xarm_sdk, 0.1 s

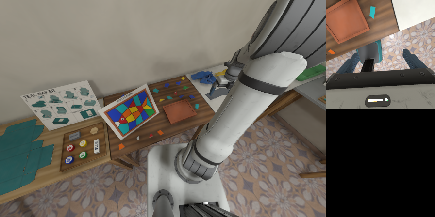R 426 -244 317, 0 0 -100, 0 -100 0, 110. Base. Camera -5 145 820, 56 -4 -83, -8 -100 0
arm.set_servo_cartesian([425.6, -244.3, 317.3, 180.0, 0.1, 0.0])
arm.set_gripper_position(850)
base.move(0.0, 0.0, 0.0)

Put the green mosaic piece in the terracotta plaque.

arm.set_servo_cartesian([426.4, -244.0, 317.2, 180.0, 0.1, -0.5])
base.move(-0.1, 0.0, 0.0)
